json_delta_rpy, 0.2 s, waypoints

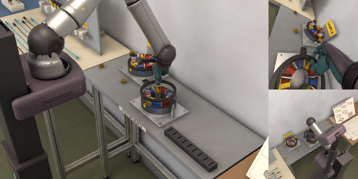R 530 7 938, 0 -1 -100, 50 87 -1, 1, tips 19 33 107, 20 54 108, 6 45 62, -10 43 56, -22 42 51. Base. Camera -268 -969 1806, 46 67 -58, 81 -58 -2

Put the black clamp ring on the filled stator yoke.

{"arm": {"position": {"x": 1.4, "y": -0.2, "z": -4.7}, "rotation": {"roll": 0.6, "pitch": -0.9, "yaw": -0.5}, "grip": 0.00, "thumb": {"thumb_x": -0.6, "thumb_y": 6.8, "thumb_z": -4.8}, "index": {"index_x": 1.3, "index_y": -11.0, "index_z": -7.8}, "middle": {"middle_x": 0.0, "middle_y": -0.8, "middle_z": 0.5}, "ring": {"ring_x": -0.2, "ring_y": 0.3, "ring_z": -0.1}, "little": {"little_x": 0.4, "little_y": 0.0, "little_z": 0.0}}}
